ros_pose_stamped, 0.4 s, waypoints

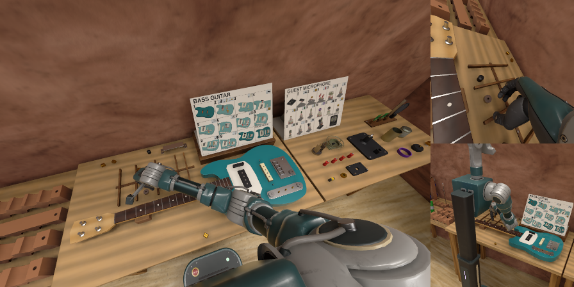R 489 184 70, 0 -1 -100, 75 66 -1, 32, tips 15 24 124, 24 70 125, 6 70 125, -10 40 66, -21 39 59. Base. Head -17 53. Camera 124 -23 770, 58 -18 -80, -30 -95 0
pose: {position: {x: 0.4892, y: 0.1839, z: 0.0702}, orientation: {x: 0.415, y: 0.910, z: -0.006, w: 0.001}}
gripper: {position: 0.0315}
thumb: {thumb_x: 0.0154, thumb_y: 0.0236, thumb_z: 0.1242}
index: {index_x: 0.0237, index_y: 0.0702, index_z: 0.1254}
middle: {middle_x: 0.0060, middle_y: 0.0701, middle_z: 0.1250}
ring: {ring_x: -0.0098, ring_y: 0.0400, ring_z: 0.0660}
little: {little_x: -0.0210, little_y: 0.0392, little_z: 0.0594}
base: {forward: 0.0000, left: 0.0000, turn_left: 0.000}
head: {pan: -0.301, tilt: 0.921}

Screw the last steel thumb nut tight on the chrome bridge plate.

pose: {position: {x: 0.4947, y: 0.2101, z: 0.0398}, orientation: {x: 0.378, y: 0.926, z: -0.002, w: 0.000}}
gripper: {position: 0.0317}
thumb: {thumb_x: 0.0155, thumb_y: 0.0235, thumb_z: 0.1242}
ring: {ring_x: -0.0099, ring_y: 0.0402, ring_z: 0.0652}
little: {little_x: -0.0208, little_y: 0.0392, little_z: 0.0595}
base: {forward: 0.0000, left: -0.0001, turn_left: 0.000}
head: {pan: -0.303, tilt: 0.921}
